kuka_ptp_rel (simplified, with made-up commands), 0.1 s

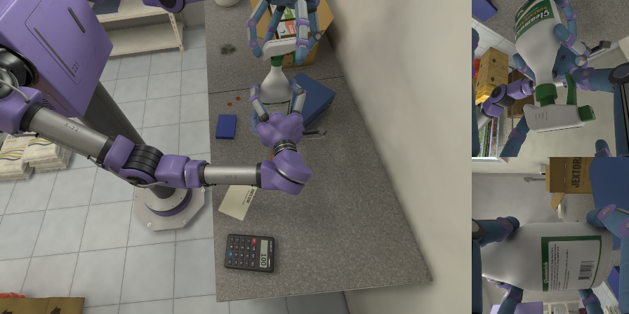R joints 45 10 55 -131 128 -82, 690 -104 224, -10 99 -7, -69 -12 -71, 132, tips 0 -72 179, 82 -3 179, -3 80 179, -69 0 179. L joints 82 -16 36 157 152 -17, 696 -102 383, -21 -59 -78, 94 9 -33, 89, tips 0 56 178, 127 0 171, -1 -53 177, -127 0 171. Camera 643 -638 803, -9 49 -86, 100 3 -9

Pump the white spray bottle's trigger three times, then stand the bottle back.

R: PTP_REL {A1 -0.02, A2 0.01, A3 -0.01, A4 0.15, A5 -0.04, A6 0.05}
R: GRIP(116.8)
L: PTP_REL {A1 0.37, A2 0.04, A3 -0.66, A4 0.56, A5 -0.64, A6 0.34}
L: GRIP(119.3)
L: SET_index({index_x 3.3, index_y 0.0, index_z -2.5})
L: SET_ring({ring_x -3.2, ring_y 0.0, ring_z -2.5})
